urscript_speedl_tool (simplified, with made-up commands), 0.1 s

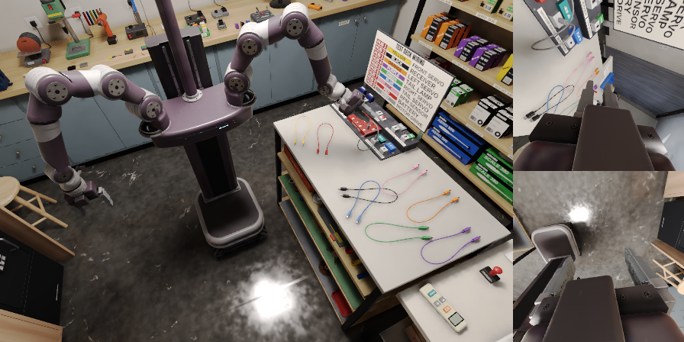R -687 857 550, 0 100 0, -93 0 -38, 94. L 403 759 867, 79 54 -30, 53 -84 -10, 20. Base. Camera 978, -6 78 63, 100 8 0

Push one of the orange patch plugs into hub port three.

right: speedl(in_tool([0.000, 0.000, 0.000, 0.00, 0.00, 0.00]), a=5)
right: rq_move(0)
left: speedl(in_tool([-0.049, -0.028, 0.035, -0.15, 0.26, -1.31]), a=5)
left: rq_move(200)
set_base([0.000, 0.000, 0.00])
